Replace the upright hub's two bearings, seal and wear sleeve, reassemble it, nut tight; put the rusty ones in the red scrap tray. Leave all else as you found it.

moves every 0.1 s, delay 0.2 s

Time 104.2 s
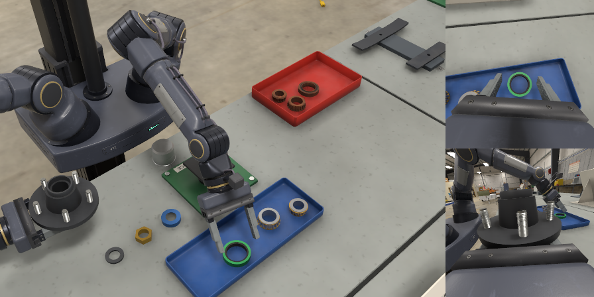C545 R412720427587501550550501413077e334664447 L506735410528576442410500457076e446658502

L500520502
L500511502
L500502502
hold
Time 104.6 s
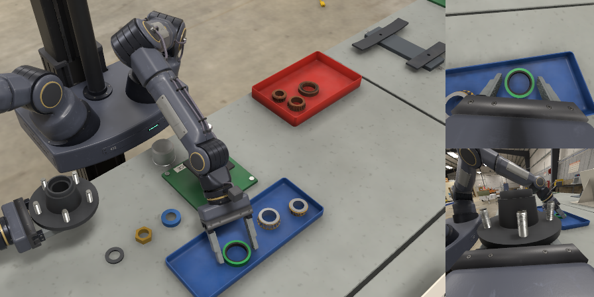C545 R412720427587501550550501413077e334664447 L505745410528577442410500457076e448662499

L500499502500500500460
L500499502500500500460
L500499502500500500460
hold
L500498501500500500460
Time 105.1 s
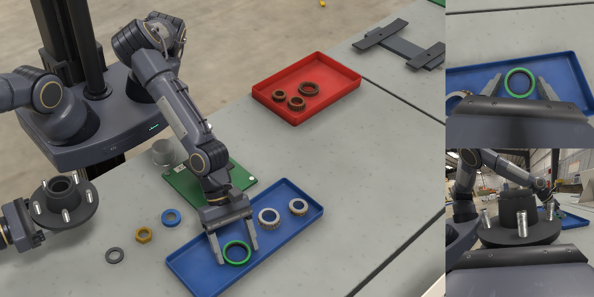C545 R412720427587501550550501413077e334664447 L505745410528577442410500457072e448662499

L500498501500500500490
L500498502499500500490
L500499502499500500490
hold
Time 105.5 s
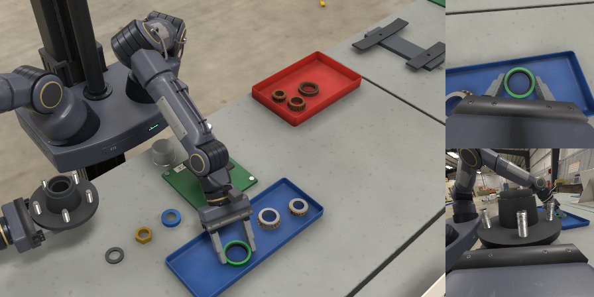C545 R412720427587501550550501413077e334664447 L505745409528577442410500457063e448662499

hold
L500498502
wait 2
L500484502
L500469503500502500500
L498457507500507500500
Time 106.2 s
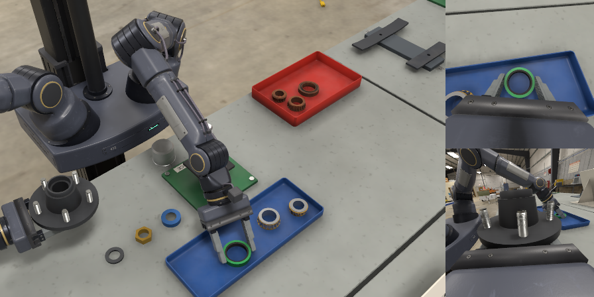C545 R412720427587501550550501413077e334664447 L505745410528576442410500457063e448662499

L496452514500511500500
L493453524500513500500
L490458533500514500500
L488462538500514500500
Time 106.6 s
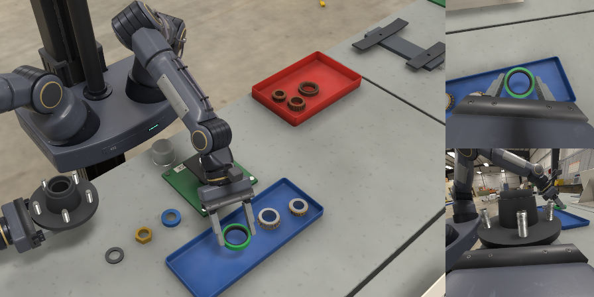C545 R412720427587501550550501413077e334664447 L504728412522576440406500466063e449651506

L488464540500514500500e508466540
L488465541500514500500
L489466540500513501500
L488464541500514501500
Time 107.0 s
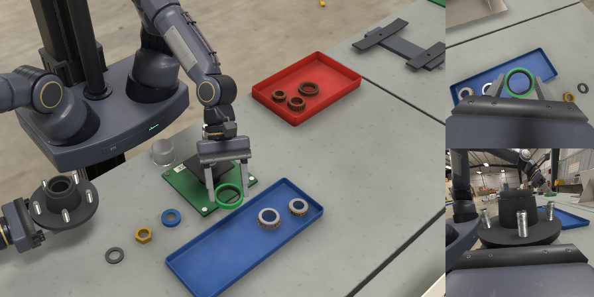C545 R412720427587501550550501413077e334664447 L500711427509576436401501486063e454633524

L488465543501514500500
L488469544501513500500
L487473546500514500500
L486484549500514500500
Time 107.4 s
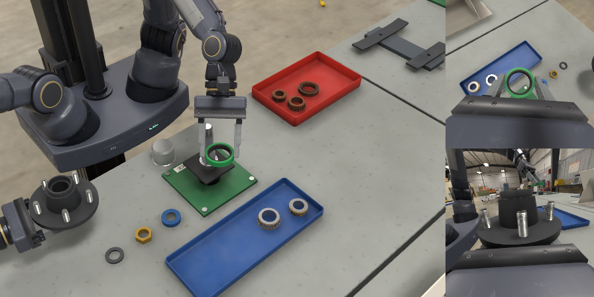C545 R412720427587501550550501413077e334664447 L495697445496576436400500507063e458623544

L486495548500513500500
L490508534501509500500
L496517516501504500500
L499513506
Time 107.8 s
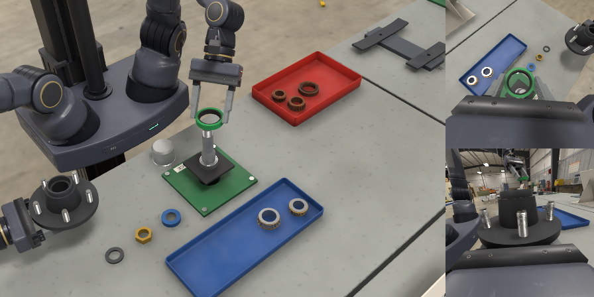C545 R412720427587501550550501413077e334664447 L489690465483576437404501527063e464618567

hold
hold
hold
hold
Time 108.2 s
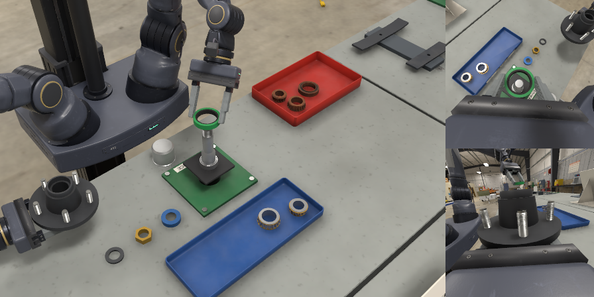C545 R412720427587501550550501413077e334664447 L488695469480577439405500531062e465618568

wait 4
L500500502
hold
hold
hold
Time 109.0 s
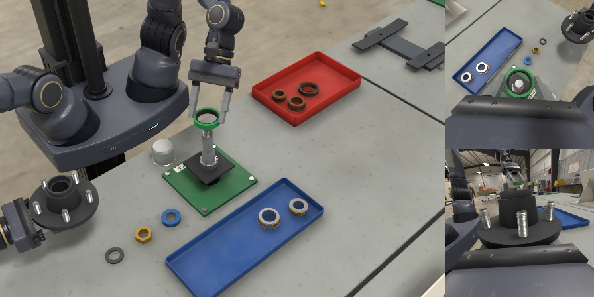C545 R412720427587501550550501413077e334664447 L488695469481577439405500531062e465618568

L500516502
L500534502
L501545501e505504472
L501548501
L500540502
